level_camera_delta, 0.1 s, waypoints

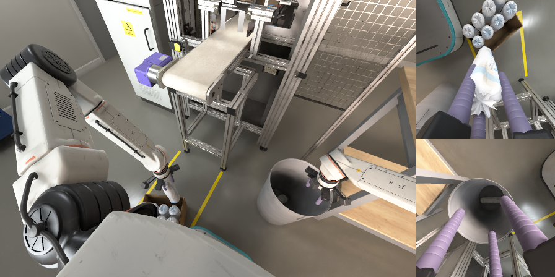R 489 736 246, 23 97 -6, -38 4 -92, 78. L -209 810 317, -1 100 -3, -83 1 56, 42. Head 29 53. Camera 1364, 0 80 60, 100 0 0

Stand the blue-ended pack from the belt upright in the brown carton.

R500500500500500500500 L500530510500500500499 E498500
